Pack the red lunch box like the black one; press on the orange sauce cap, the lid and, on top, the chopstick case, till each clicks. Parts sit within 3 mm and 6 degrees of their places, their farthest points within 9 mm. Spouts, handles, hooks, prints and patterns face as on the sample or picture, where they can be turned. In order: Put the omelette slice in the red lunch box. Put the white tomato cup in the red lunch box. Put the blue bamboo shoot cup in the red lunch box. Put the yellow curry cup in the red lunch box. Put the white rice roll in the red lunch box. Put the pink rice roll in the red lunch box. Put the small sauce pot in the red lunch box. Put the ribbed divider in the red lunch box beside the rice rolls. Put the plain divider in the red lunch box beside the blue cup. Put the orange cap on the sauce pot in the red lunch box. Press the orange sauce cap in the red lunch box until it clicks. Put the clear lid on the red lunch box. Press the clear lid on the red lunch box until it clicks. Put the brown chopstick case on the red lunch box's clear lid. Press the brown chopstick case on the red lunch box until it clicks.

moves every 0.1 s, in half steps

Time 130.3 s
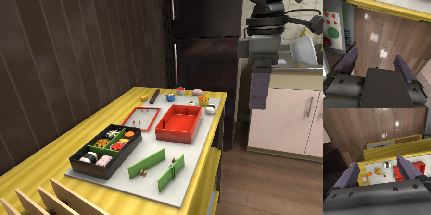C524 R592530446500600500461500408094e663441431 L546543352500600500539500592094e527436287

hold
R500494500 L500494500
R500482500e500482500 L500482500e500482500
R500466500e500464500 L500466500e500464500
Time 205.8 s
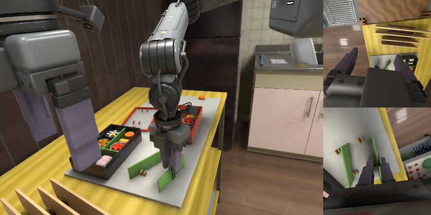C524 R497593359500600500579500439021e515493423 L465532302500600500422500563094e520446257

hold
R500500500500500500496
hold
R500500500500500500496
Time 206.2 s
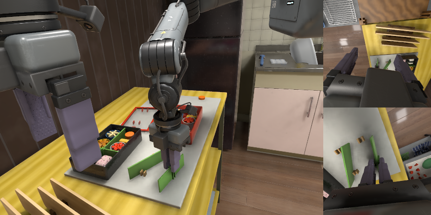C524 R497593359500600500579500439014e515493423 L465532302500600500422500563094e520446257

hold
hold
hold
R500482500
R500464500
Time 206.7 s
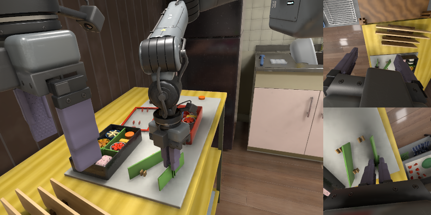C524 R497590359500600499579500439013e515492424 L465532302500600500422500563094e520446257

R500450500
R501444502500498500500
R502446515500492500500
R505454532500482500500
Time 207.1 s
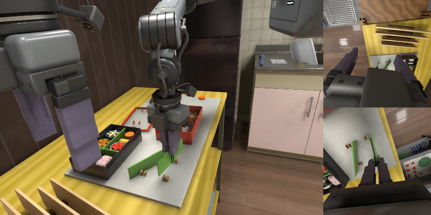C524 R497580360500600499581500441013e513485427 L465532301500600500422500563094e520446257

R510470561502458499500e489460557
R513484585502432499500
R514494596500416500500
R516502595500408500500
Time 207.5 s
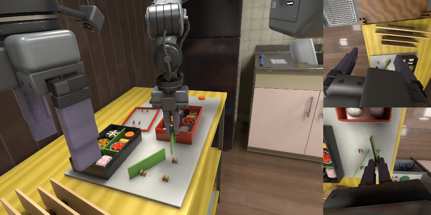C524 R500576380500600500600500493013e511477443 L465532302500600500422500563094e520446257

R516504590500406500500
R515504589500406500500e511460570
R514504591502406499500e514458564
R514504591502408499500e518466566
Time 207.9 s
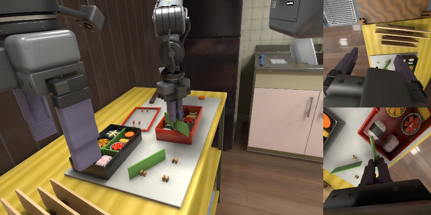C524 R504577400500600500580500560013e513469460 L465532302500600500422500563094e520446257

R515504589500416500500e522468566
R514504584500426500500e524470560
R511504570499444498500e522478550
R507502552499462498500
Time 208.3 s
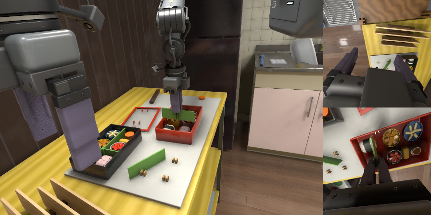C524 R506578417500600500542500591013e518463473 L465532302500600500422500563094e520446257

R506502531500478500500
R502500515501490502500
R500500504
hold
hold
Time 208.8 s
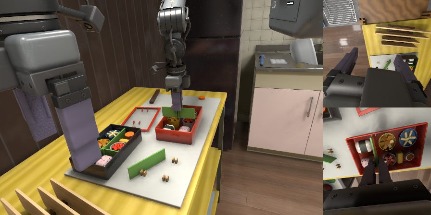C524 R507578420500600500535500594013e520462476 L465532302500600500422500563094e520446257

R500508500499502494500
R500514500497504490500
R500512500496502493500
R498508501498500497500
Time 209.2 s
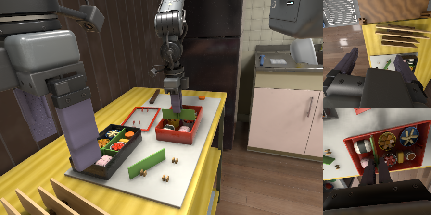C524 R507579420504600498536500593013e520464477 L465532302500600500422500563094e520446257

R497506502
R495504503
R497504502502500503500
R498504501503500505500
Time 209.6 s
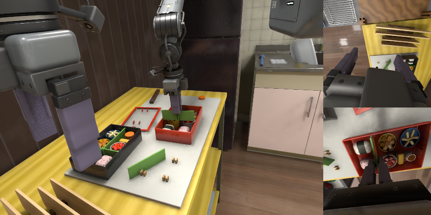C524 R506581420504600498536500593013e520465477 L465532302500600500422500563094e520446257

R502508499501500506500
R502512499501500506500e499520503
R502518499e500530507
R502526499501500502500e498536501
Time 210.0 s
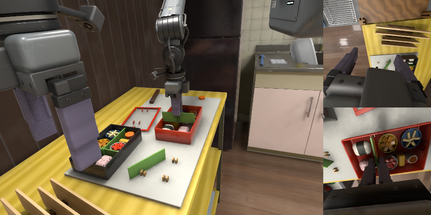C524 R506583420501600499536500593013e520468477 L465532302500600500422500563094e520446257

R503536501
R504538500
R502530499
R502522499e501524502
